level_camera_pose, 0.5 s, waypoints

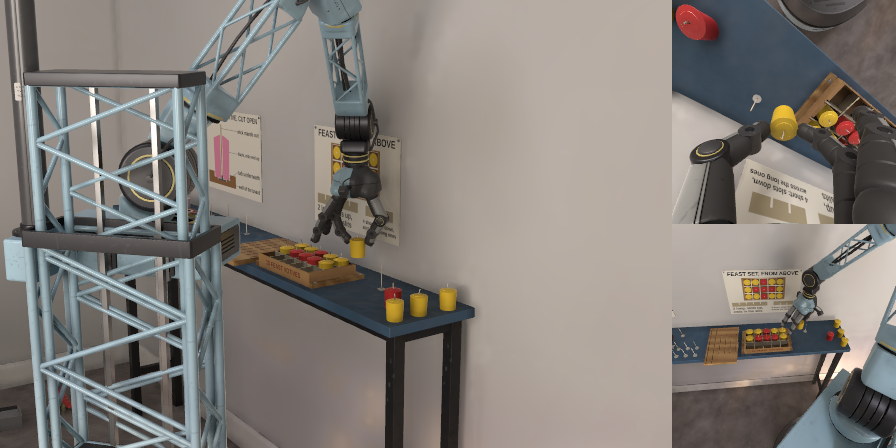R 52 482 2055, 3 99 12, -92 -2 40, 33, tips 0 -30 176, 30 98 176, 0 27 178, -30 98 176. Camera 609, 0 22 98, 100 0 0
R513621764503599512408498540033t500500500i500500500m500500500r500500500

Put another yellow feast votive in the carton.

R477620794504599511413498550018t500508498m500488496
